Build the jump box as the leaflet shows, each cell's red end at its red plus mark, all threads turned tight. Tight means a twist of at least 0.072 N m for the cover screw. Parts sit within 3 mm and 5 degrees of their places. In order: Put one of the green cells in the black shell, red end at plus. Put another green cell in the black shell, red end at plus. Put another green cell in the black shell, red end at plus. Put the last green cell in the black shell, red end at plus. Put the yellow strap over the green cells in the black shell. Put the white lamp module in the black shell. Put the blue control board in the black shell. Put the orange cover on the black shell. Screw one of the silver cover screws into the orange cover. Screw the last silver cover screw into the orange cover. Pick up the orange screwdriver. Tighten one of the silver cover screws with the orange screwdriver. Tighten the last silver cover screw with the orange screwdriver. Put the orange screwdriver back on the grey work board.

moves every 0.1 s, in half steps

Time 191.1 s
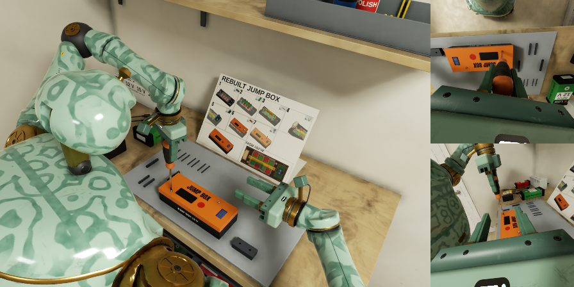C537 R525644397419505559559500581050e563636293 L475647426500600501446500584029e413578459

L498508500498592502500
L498506500498594502500
L498506500498594502500
L498506500498592502500
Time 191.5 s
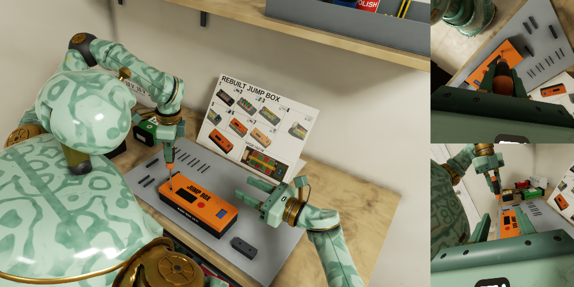C537 R526644397419505559559500581050e563636293 L475647426501600500513499599029e414587463

L498506500498592502500
L498506500498592502500
L500504500498592502500
L500504500500594502500
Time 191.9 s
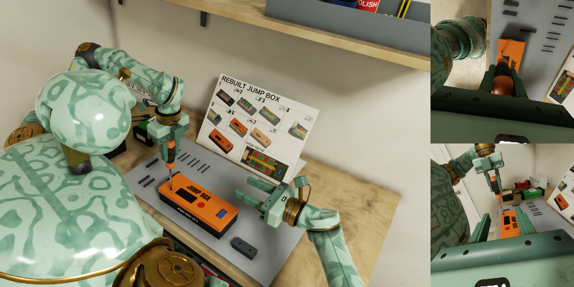C537 R526644397419505559559500581050e563636293 L475648426500600500573500568029e415594466

L500504500500594500500
L500504500498592500500
L500504500498592500500e511544508
L500504500500592500500
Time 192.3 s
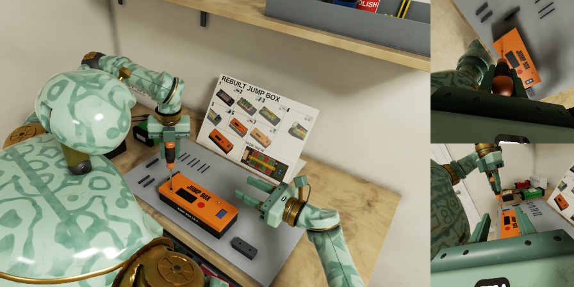C537 R525644397419505559559500581050e563635293 L475648426500600500600500504029e417602468

L500504500500592500500
L502504500498594500500e513548505
L502504500498594500500
L502504500498592498500
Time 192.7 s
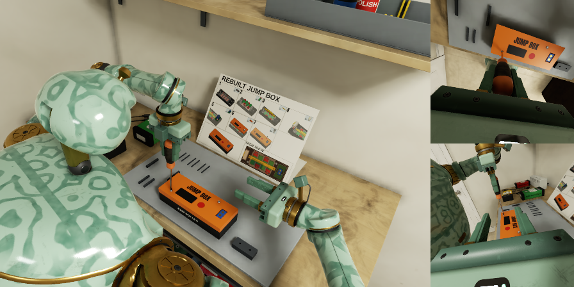C537 R526644397419505559559500581050e563636293 L475648426499600499579501439029e420610469

L500504500498592498500e504522501
L502504500498588498500e500508500
L502504498500568498500
L500500500500482500500e500500500
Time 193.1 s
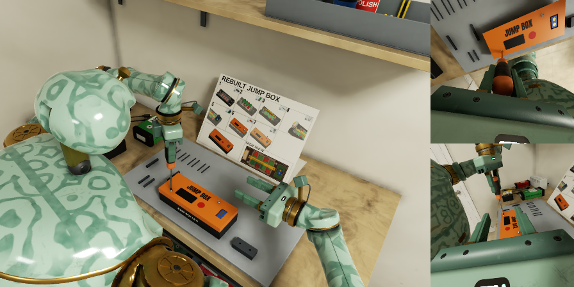C537 R525644397419505559559500581050e563635293 L475648426499600500530500405029e421613469

hold
hold
hold
hold
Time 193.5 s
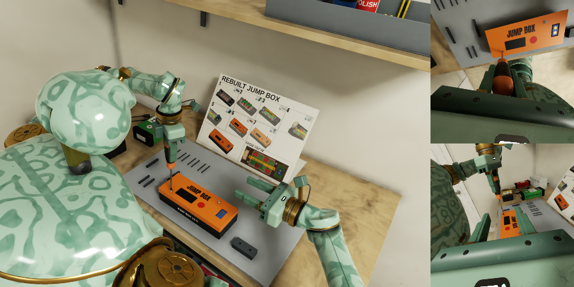C537 R525644397419505559559500581050e563636293 L475648426499600499547500412029e421612469

L500498500
L500494500
L500486500
L500478498500496498500
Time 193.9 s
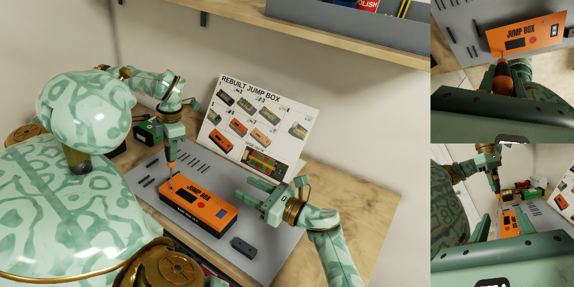C537 R526644398419505559559500581050e563636293 L475646427499600499547500412029e421611469

L505476497502482498500
L513478497502462500500
L522486492502436500500
L528492491502416498500
